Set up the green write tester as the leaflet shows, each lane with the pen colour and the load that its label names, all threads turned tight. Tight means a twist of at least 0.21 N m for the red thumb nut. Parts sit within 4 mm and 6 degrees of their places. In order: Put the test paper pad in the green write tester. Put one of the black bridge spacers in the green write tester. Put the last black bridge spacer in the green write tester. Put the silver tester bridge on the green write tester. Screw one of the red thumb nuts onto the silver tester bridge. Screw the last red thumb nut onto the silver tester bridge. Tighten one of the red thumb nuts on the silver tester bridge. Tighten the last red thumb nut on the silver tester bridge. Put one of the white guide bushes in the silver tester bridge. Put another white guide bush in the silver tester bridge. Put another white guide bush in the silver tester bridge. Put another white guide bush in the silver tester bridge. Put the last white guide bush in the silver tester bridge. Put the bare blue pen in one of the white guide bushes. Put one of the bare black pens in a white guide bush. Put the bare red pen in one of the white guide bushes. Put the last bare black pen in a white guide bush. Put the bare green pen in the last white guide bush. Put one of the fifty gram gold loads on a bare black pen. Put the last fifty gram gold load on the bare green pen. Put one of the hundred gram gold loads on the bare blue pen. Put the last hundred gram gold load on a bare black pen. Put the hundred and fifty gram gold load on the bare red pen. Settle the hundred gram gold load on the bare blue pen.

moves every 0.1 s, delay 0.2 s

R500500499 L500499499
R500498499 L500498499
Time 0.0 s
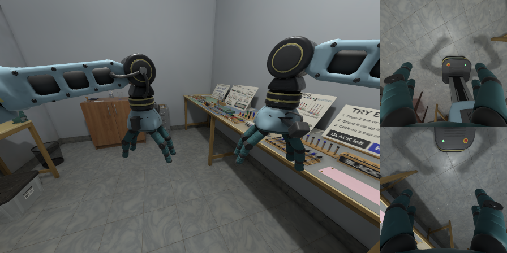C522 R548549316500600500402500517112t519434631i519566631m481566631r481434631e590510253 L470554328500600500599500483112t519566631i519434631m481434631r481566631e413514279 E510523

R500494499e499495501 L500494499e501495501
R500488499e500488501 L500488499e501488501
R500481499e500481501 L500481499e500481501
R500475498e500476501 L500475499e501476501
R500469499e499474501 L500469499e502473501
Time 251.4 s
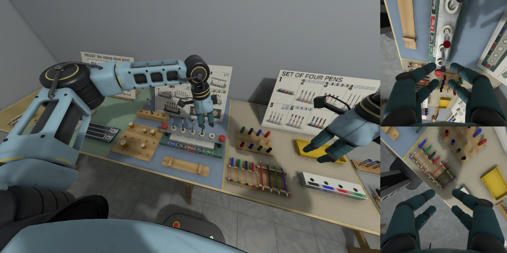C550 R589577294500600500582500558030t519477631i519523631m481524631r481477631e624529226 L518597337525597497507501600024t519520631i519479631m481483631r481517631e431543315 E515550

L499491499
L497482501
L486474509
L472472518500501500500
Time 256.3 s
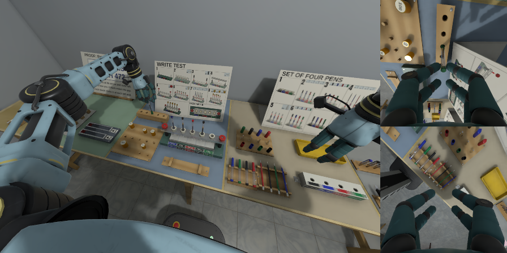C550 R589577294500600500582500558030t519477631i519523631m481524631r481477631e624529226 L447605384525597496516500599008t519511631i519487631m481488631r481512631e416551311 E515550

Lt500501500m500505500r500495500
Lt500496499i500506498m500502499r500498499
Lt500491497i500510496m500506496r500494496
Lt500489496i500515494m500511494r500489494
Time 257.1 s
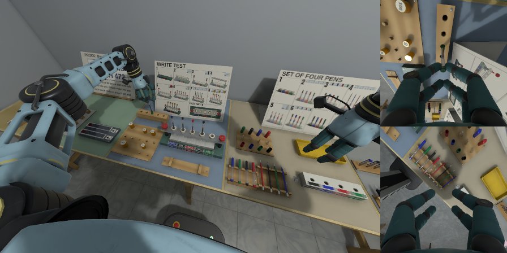C550 R589577294500600500582500558030t519477631i519523631m481524631r481477631e624529226 L447604384525597496516500599004t519509631i519489632m481494630r481506630e416551311 E515550

L506463495
L517461490
L531464483e500483499
L545471476500499500500
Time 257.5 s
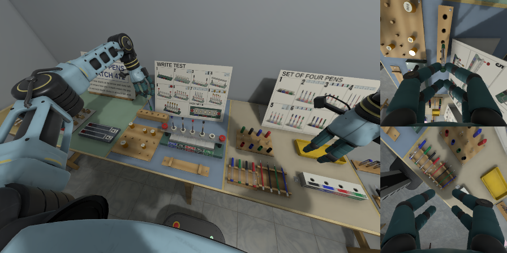C550 R589577294500600500582500558030t519477631i519523631m481524631r481477631e624529226 L448594383526597496516499599004t519509631i519489632m481494630r481506630e416547311 E515550

L554478470
L559483467499498500500
L561486466499498499500
L562487466499498499500
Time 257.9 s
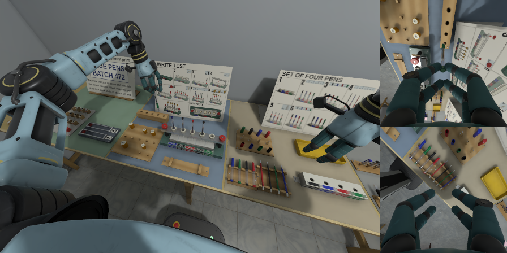C550 R589577294500600500582500558030t519477631i519523631m481524631r481477631e624529226 L463585376525597497515499599004t519509631i519489632m481494630r481506630e415543310 E515550

L562488465
L562488465500498499500
L562488465
L562487466500498499500e528488507
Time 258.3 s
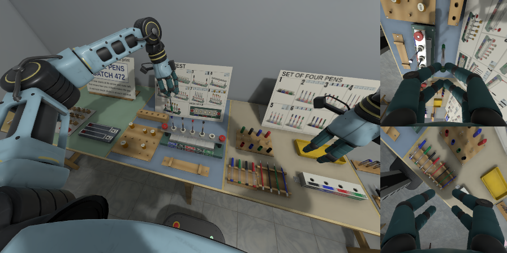C550 R589577294500600500582500557030t519477631i519523631m481524631r481477631e624529226 L483581366525597497513499599004t519509631i519489632m481494630r481506630e418541311 E515550

L562487466499498499500
L561487465
L558488462499498499500
L555488457
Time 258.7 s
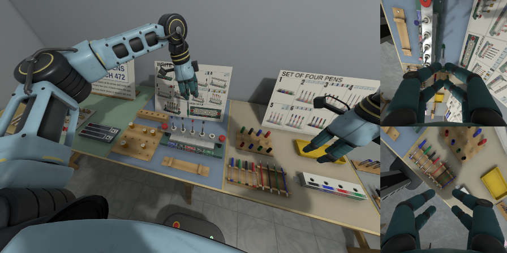C550 R589577294500600500582500558030t519477631i519523631m481524631r481477631e624529226 L504577355525597498511500599004t519509631i519489632m481494630r481506630e426537313 E515550

L549493454500498500500
L541500451
L530509459
L517517472500500499500
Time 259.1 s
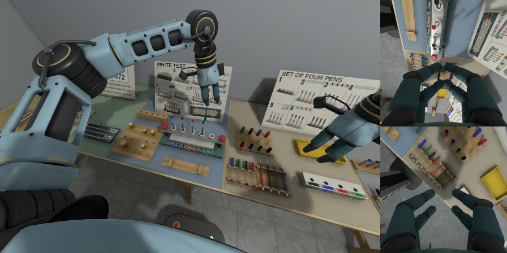C550 R589577294500600500582500558030t519477631i519523631m481524631r481477631e624529226 L522574342525597498509500600004t519509631i519489632m481494630r481506630e437534315 E515550

L507518486
L501512495
hold
hold
